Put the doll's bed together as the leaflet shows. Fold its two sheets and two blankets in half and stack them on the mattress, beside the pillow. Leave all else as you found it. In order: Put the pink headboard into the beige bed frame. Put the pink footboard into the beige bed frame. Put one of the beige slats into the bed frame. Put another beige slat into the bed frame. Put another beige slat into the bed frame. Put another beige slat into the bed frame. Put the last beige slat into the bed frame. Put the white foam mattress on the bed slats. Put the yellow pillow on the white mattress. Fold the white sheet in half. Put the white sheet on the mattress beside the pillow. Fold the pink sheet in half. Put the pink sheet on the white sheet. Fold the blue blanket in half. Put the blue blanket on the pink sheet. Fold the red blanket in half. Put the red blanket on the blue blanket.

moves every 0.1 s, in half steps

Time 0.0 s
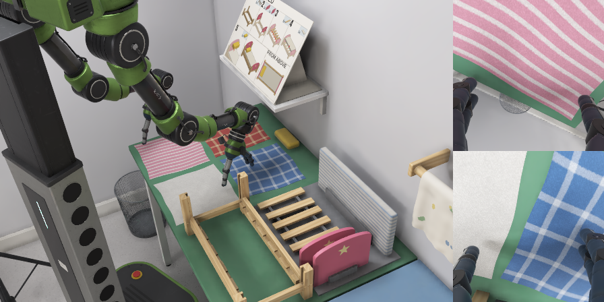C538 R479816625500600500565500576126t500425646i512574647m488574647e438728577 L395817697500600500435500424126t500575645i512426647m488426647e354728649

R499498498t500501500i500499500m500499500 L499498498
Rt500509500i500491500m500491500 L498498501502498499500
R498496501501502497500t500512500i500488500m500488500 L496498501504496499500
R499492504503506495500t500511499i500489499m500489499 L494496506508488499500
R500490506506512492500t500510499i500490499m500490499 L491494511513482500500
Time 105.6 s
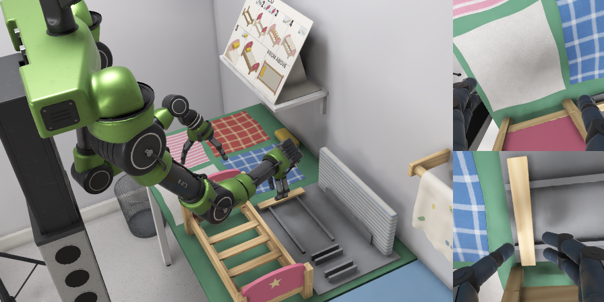C538 R514809587497600504543505410036t500473645i512526647m488526646e465739506 L451786609500600500600500499126t500575645i512426647m488426647e370752556

R525522525
R513510513
hold
hold
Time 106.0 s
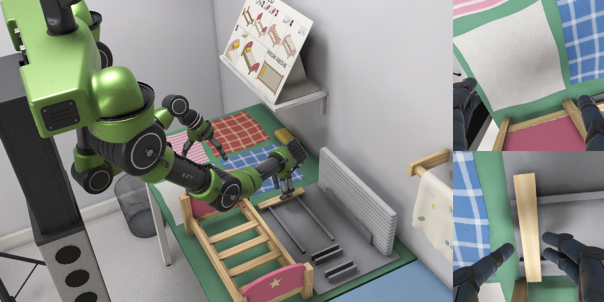C538 R517812590498600504543505410036t500473645i512526647m488526646e470734510 L451786609500600500600500499126t500575645i512426647m488426647e370752555

hold
hold
hold
R499510498
R499520496
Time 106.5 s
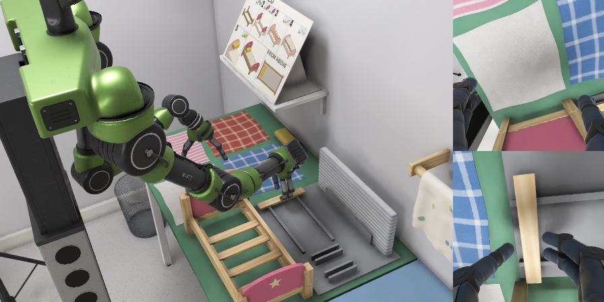C538 R517813590498600504543505410036t500473645i512526647m488526646e470734510 L451786609500600500600500499126t500575645i512426647m488426647e370752555

R499532496
R499538496
R499534496
R499524496
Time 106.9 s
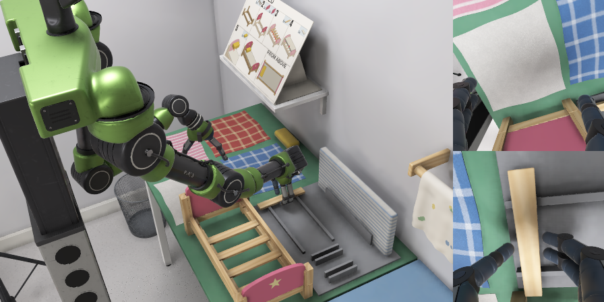C538 R517819590498600504542505410036t500473645i512526647m488526646e471732512 L451786609500600500600500499126t500575645i512426647m488426647e370752555

R499514496
hold
hold
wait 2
Rt500504500i500495500m500496500
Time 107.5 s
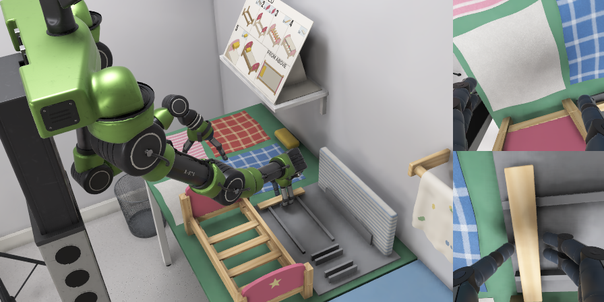C538 R517820590498600504542505410036t500473645i512526647m488526646e472731513 L451786609500600500600500499126t500575645i512426647m488426647e370752555

hold
Rt500504500i500495500m500496500
Rt500504500i500495500m500496500
Rt500504500i500495500m500496500
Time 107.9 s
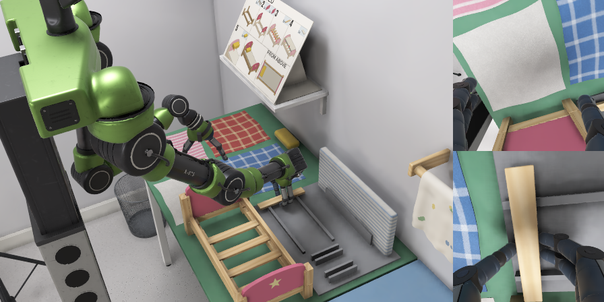C538 R517820590498600504542505410027t500477645i512521647m488522646e472731513 L451786609500600500600500499126t500575645i512426647m488426647e370752555

Rt500499500i500499500m500496500
Rt500501500i500499499m500499500
Rt500505498i500496498m500498499
Rt500510497i500493498m500495498
Rt500512497i500491498m500493498
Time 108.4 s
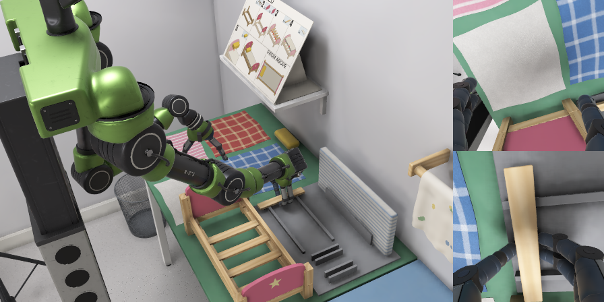C538 R517820590498600504542505410024t500478645i512520646m488520646e472731513 L451786609500600500600500499126t500575645i512426647m488426647e370752555

Rt500510497m500493498
hold
Ri500491497
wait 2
R499490496
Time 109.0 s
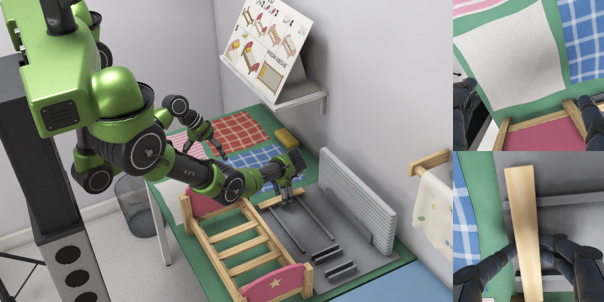C538 R517820590498600504542505410023t500479645i512520647m488520646e472731513 L451786609500600500600500499126t500575645i512426647m488426647e370752555

R499480496
R500462494503500501500
R502444487
R504432473508500504500
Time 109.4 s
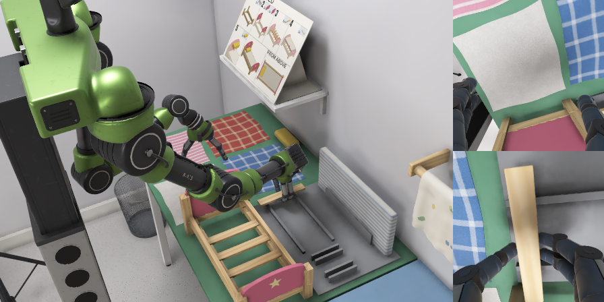C538 R518813589498600506542506410023t500479645i512519647m488520646e470734510 L451786609500600500600500499126t500575645i512426647m488426647e370752555

R503426459510500505500
R499432446515500508500
R490440438518500509500
R473456437515500508500
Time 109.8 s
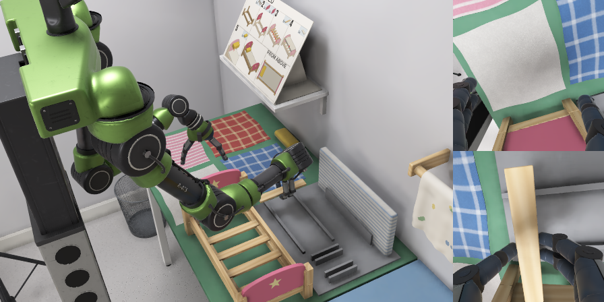C538 R517802581494599514542516411023t500479645i512519647m488520646e465741500 L451786609500600500600500499126t500575645i512426647m488426647e370752555

R453472442511500507500
R433484449
R421492452
R414496455
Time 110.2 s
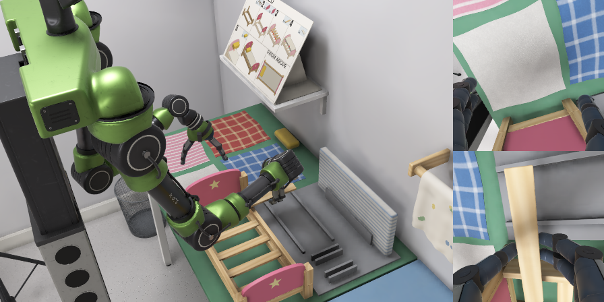C538 R506800572492598518542520411023t500479645i512519647m488520646e456748490 L451786609500600500600500499126t500575645i512426647m488426647e370752555

R412498457
R410500458
R410500458
R412500457
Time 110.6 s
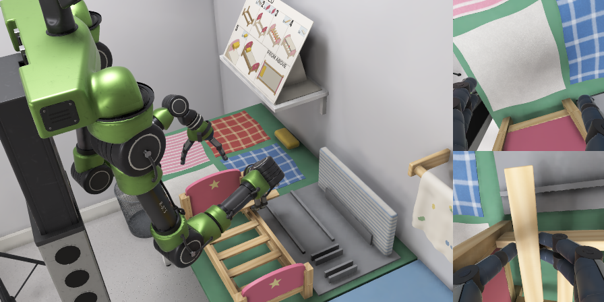C538 R491800565492598518542520411023t500479645i512519647m488520646e444752480 L451786609500600500600500499126t500575645i512426647m488426647e370752556

R410500458
R412504462
R412508468
R419514478
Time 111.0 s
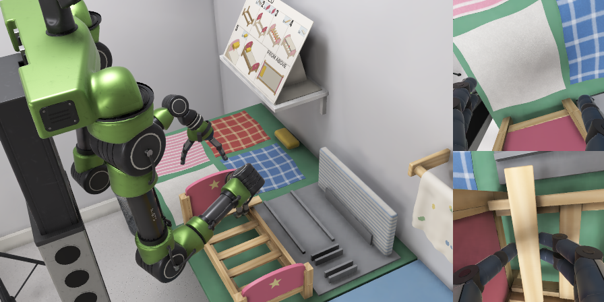C538 R477801560492598518542519411023t500479645i512519647m488520646e433754470 L451786609500600500600500499126t500575645i512426647m488426647e370752556

R427518488
R444518495
R461512498
R478508497
